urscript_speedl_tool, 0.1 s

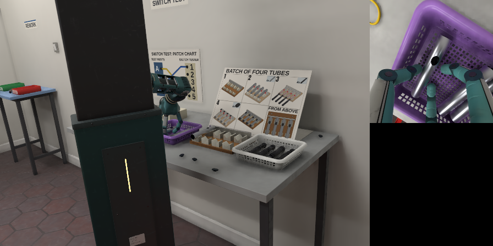R -112 436 1326, -14 98 13, 71 19 -68, 42, tips 0 -29 153, 25 15 152, -25 14 152. Base. Camera 458, -2 29 96, 100 8 0

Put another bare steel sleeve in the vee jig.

speedl(in_tool([-0.002, -0.005, 0.001, -0.10, 0.01, 0.00]), a=5)
rq_move(183)
set_thumb([0.000, 0.000, 0.000])
set_index([0.000, 0.000, 0.000])
set_middle([0.000, 0.000, 0.000])
set_base([0.000, 0.000, 0.00])
